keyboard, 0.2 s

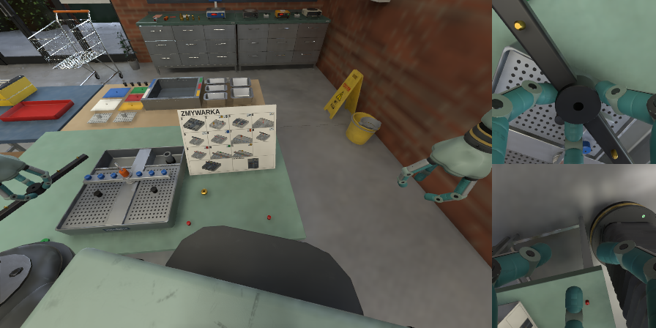R 452 368 228, 0 100 0, -66 0 -75, 48, tips 0 -32 147, 28 16 147, -28 16 147. L -695 476 281, -2 100 2, -90 -2 44, 32, tips 0 29 145, 21 -12 146, -16 -10 145. Base. Camera 654, 0 78 63, 100 0 0

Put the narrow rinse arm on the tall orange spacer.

L> d37 r18 w17 e10 x15
